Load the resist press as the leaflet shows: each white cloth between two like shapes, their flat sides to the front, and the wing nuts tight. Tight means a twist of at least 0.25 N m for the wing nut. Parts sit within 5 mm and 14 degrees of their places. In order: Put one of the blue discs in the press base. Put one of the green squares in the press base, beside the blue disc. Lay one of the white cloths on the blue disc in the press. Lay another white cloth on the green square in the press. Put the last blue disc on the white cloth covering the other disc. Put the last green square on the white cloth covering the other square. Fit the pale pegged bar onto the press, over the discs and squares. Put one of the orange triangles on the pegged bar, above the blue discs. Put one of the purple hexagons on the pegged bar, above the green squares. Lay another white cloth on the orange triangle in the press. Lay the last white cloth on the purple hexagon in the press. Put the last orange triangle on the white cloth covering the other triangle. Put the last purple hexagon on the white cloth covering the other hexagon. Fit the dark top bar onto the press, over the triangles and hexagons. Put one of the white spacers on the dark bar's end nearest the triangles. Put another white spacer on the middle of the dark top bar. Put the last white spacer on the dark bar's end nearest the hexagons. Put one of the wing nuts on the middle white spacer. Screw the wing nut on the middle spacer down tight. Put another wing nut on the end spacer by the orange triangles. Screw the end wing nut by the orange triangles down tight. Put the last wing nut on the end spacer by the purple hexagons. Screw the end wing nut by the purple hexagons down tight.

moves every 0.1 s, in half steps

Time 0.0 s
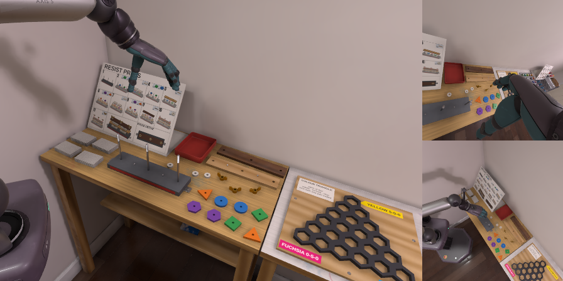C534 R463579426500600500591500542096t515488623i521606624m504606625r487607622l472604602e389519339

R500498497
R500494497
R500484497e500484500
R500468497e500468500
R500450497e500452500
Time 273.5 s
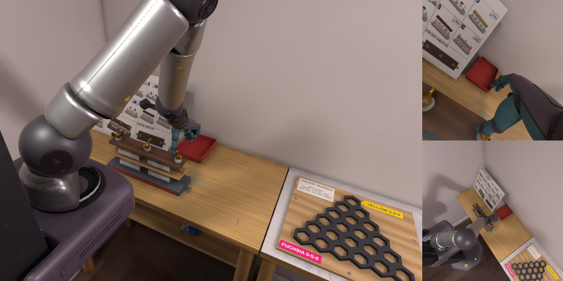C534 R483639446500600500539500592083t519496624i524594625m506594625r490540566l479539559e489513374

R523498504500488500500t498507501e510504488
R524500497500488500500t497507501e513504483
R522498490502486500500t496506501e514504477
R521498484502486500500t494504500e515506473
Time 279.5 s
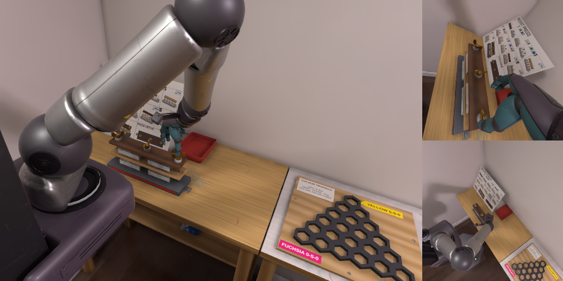C534 R476634434500600500443500583077t517502625i524594625m506594625r490540566l479539559e498518354

R530496464500454500500
R528498464500454500500
R528498464500454500500
R528498464500454500500
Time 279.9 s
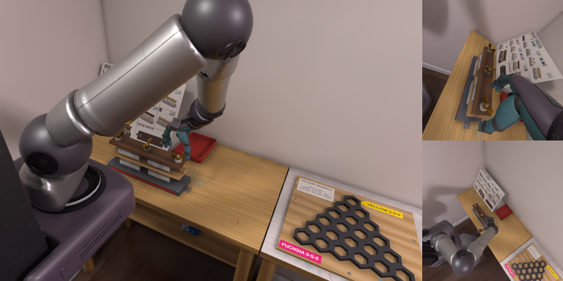C534 R481634429500600500425500566080t515499625i524594625m506594625r490540566l479539559e501521351

R528498464500454500500
R533496459498456500500
R536496456498458500500
R530496464498468500500
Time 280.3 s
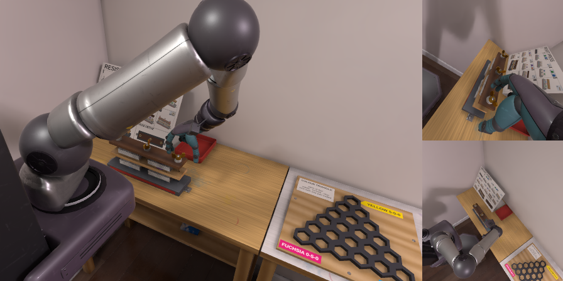C534 R486633423500600500411500545080t515499625i524594625m506594625r490540566l479539559e503523349

R518498476500480500500
hold
hold
hold
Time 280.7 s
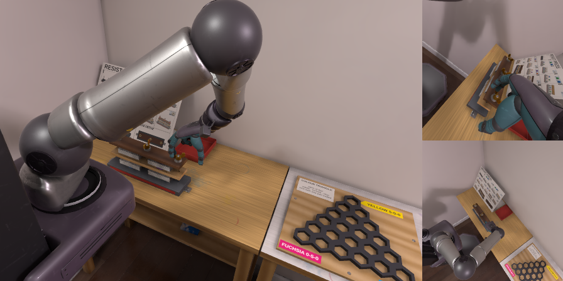C534 R488633420500600500407500537080t515499625i524594625m506594625r490540566l479539559e504524348

hold
hold
hold
R496498501
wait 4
R501502504500488500500
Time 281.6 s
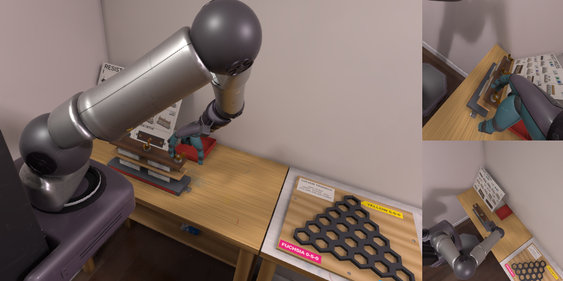C534 R488633421500600500407500537080t515499625i524594625m506594625r490540566l479539559e504524348

R506504509500476500500
R509508515500464500500
R509512515500462500500
R506524509500470500500
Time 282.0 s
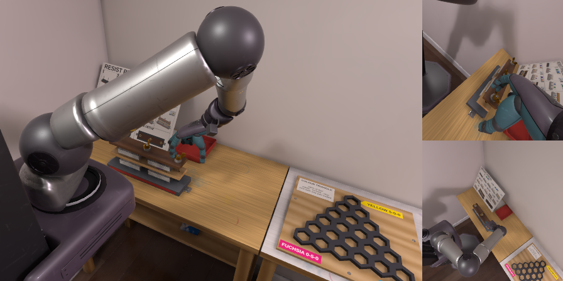C534 R489634422500600500403500522080t515499625i524594625m506594625r490540566l479539559e506528352

R502534508500480500500
R494530511
R487518517500500500500
R484508511500522498500
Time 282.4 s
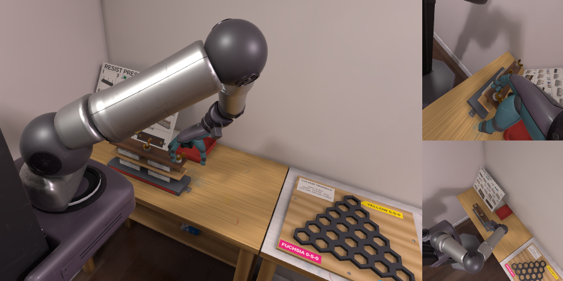C534 R489639424499600500401499514080t515499625i524594625m507594625r490540566l479539559e508532357

R482502501500548498500
R478500492500574498500
R475500487500592500500m498502500
R473498485500602500500
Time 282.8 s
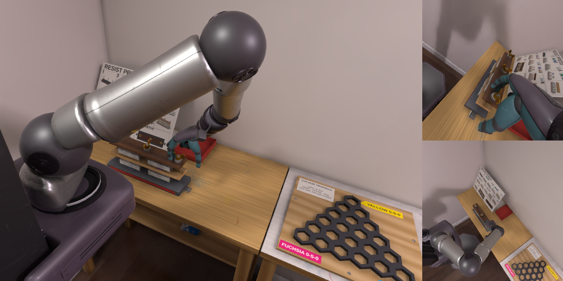C534 R486639424500600500410500544079t515499625i524594625m508592625r490540566l479539559e506528351

R471498487502608500500
R468498492502610500500m497504500
R471498497502606500500
R480500500500578500500m496505500
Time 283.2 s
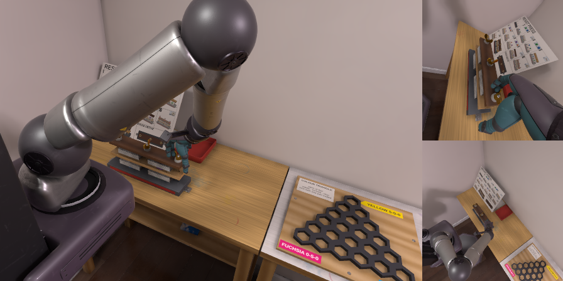C534 R482639422500600500443500582079t515499625i524594625m508592625r490540566l479539559e500521343

hold
R502500502500520498500m495506499
hold
Rm495506499
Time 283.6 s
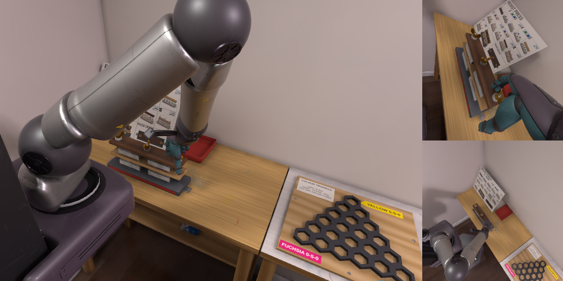C534 R479639421500600500466500594079t515499625i524594625m508593625r490540566l479539559e499519343

R507498505m495506500
R504498499m494505500
R497498493m494505500
R493494487
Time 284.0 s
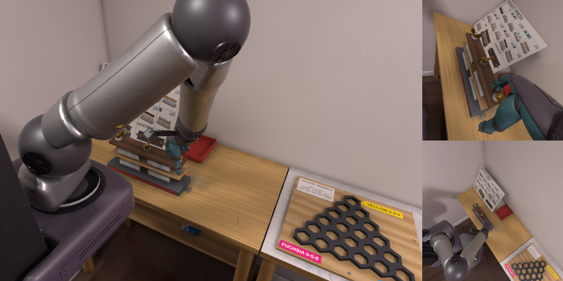C534 R479639421500600500466500594081t515499625i524594625m506595625r490540566l479539559e498518342

R493484487
R492472491502504500500
R486460501502506500500m498500500
R463462517500520500500m498499500
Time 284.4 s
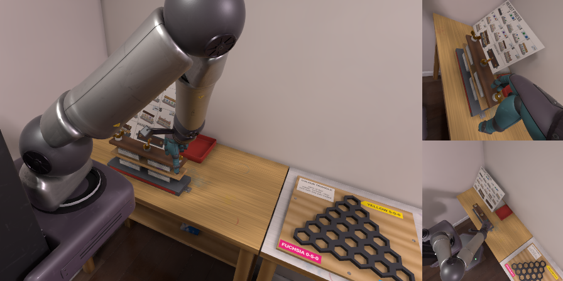C534 R478636420500600500468500595082t515499625i524594625m502598625r490540566l479539559e495516340

R428472536500542500500m503497500
R400486552500566502500m505497500e467464600
R386494561500582500500e473478634
R383498559500590500500m502499500e476494660
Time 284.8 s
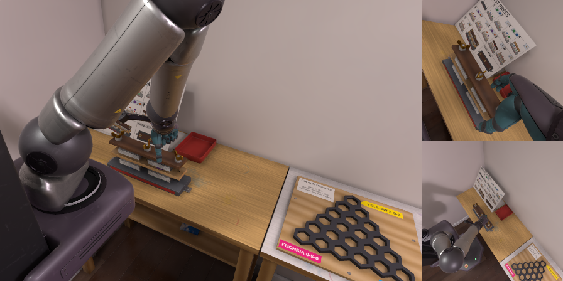C534 R465633427499600500497500600081t515499625i524594625m506595625r490540566l479539559e490510352

R385500557500590498500e468510681
R389500550500584498500m500499500e459522685
R401500544500566498500e452526664
R419500534500548498500e455526627
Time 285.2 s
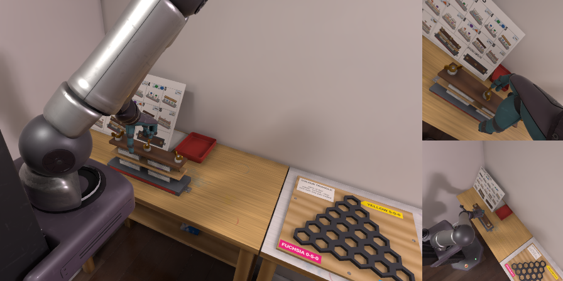C534 R447633436499600500542500591080t515499625i524594625m506594625r490540566l479539559e484512380

R449500520
hold
R492498502500504500500
hold
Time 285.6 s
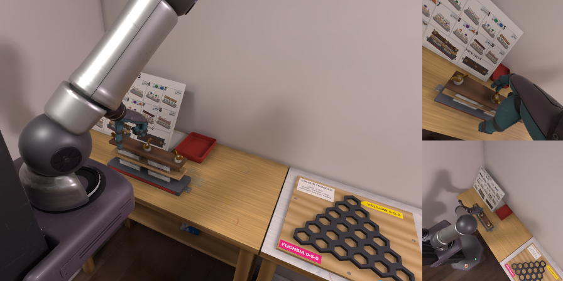C534 R441633439500600500552500585080t515499625i524594625m506594625r490540566l479539559e480514389

hold
R504514499
R508528498
R508538498
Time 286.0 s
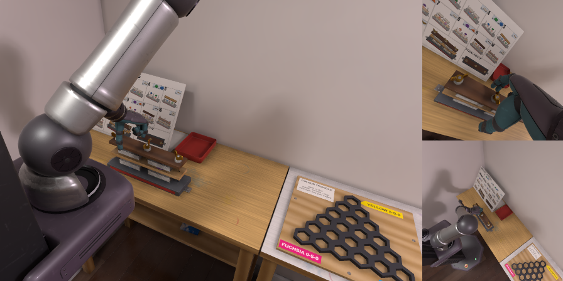C534 R441634439500600500552500585080t515499625i524594625m506594625r490540566l479539559e481515391

R508536498
R514526499
R522514500500504500500
R518504507500526500500
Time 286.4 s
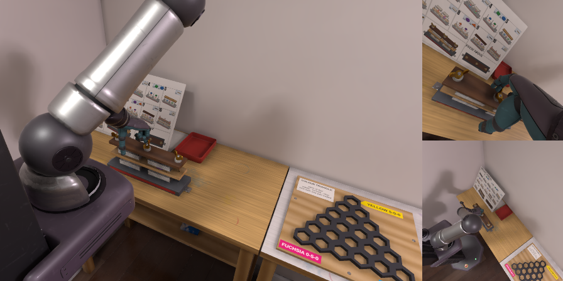C534 R443639440500600500553500585080t515499625i524594625m506594625r490540566l479539559e484520394

R509500513500550500500e485518540
R502500520500576500500e471530563
R500500520500586498500m498503500e469536569
R503500514500570498500m497505500e473528552
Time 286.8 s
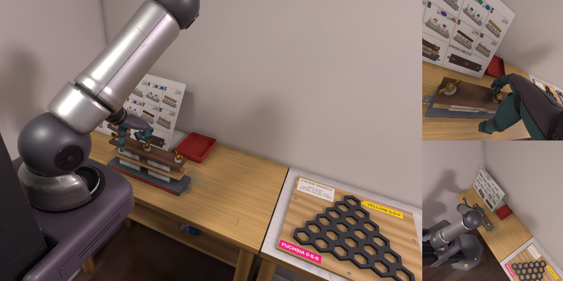C534 R443639443499600501576500565077t515499625i524594625m509589625r490540566l479539559e480523401

Rm497507500e484518532
Rm496509500
R508500490498510500500
Rm494510500
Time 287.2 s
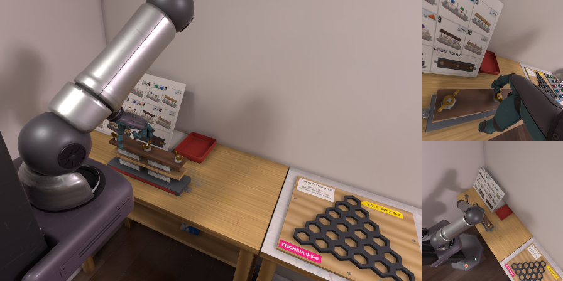C534 R442639445500600501586500552078t515499625i524594625m510590625r490540566l479539559e478525405

Rm494510500
Rm493510500
R505502495m492511499
R496502499
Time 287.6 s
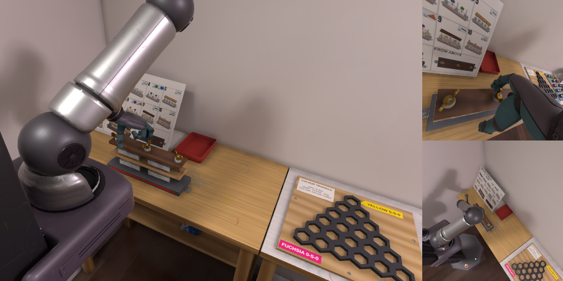C534 R442639445500600500586500551079t515499625i524594625m510592626r490540566l479539559e478525405

R490496502m491510499
R490486500m491509499
R496470499m492508499
R501454494m494506499
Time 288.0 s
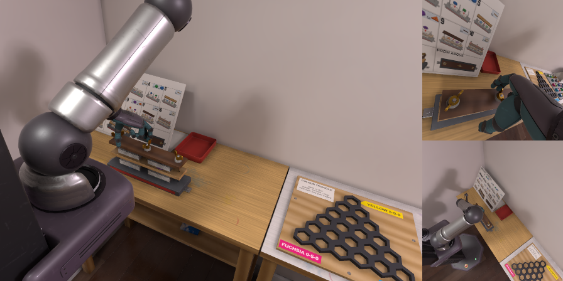C534 R440638446500600500586500551082t515499625i524594625m503598625r490540566l479539559e477525406

R522442486m495504499
R548434474m495502500
R571430466m503497501e525434387
R586428461m506494501e525430367
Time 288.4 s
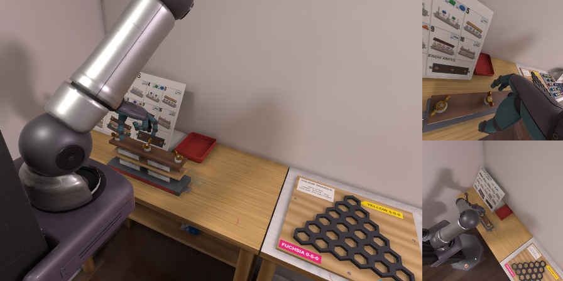C534 R446628443500600500587500549083t515499625i524594625m499600625r490540566l479539559e478516395

R593430455m506494500e514432355
R593430455m504496500e499434349
R586438459
R573448465
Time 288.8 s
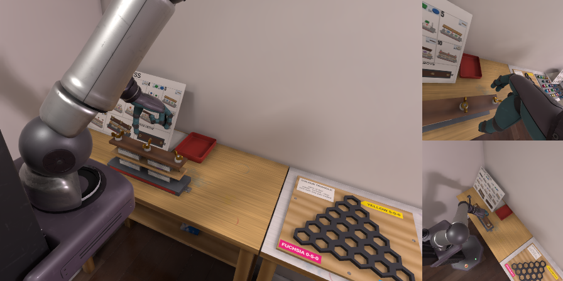C534 R460617436500600500587500549080t515499625i524594625m506594625r490540566l479539559e480506371

R552462476
R530478484
hold
hold
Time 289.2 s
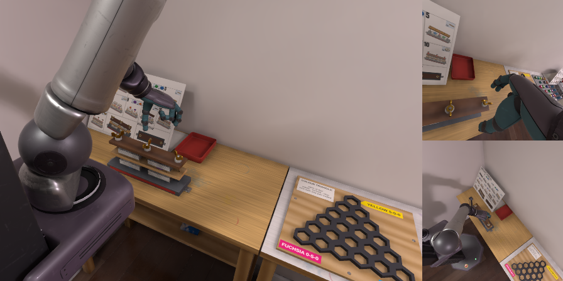C534 R467613433500600500587500549080t515499625i524594625m506594625r490540566l479539559e477502361

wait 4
R502498498
hold
hold
hold
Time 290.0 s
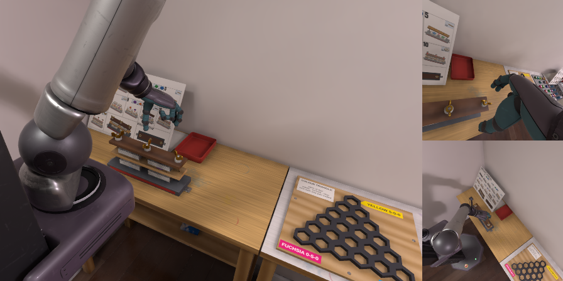C534 R467613433500600500587500549080t515499625i524594625m506594625r490540566l479539559e477502361

hold
hold
hold
hold
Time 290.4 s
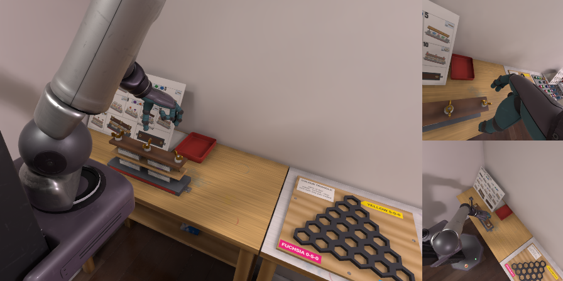C534 R467613433500600500587500549080t515499625i524594625m506594625r490540566l479539559e477502361

hold
hold
hold
hold
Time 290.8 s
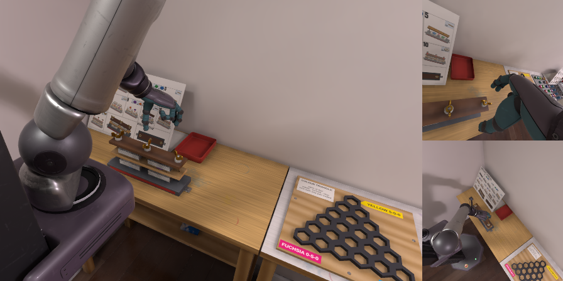C534 R467613433500600500587500549080t515499625i524594625m506594625r490540566l479539559e477502361

done
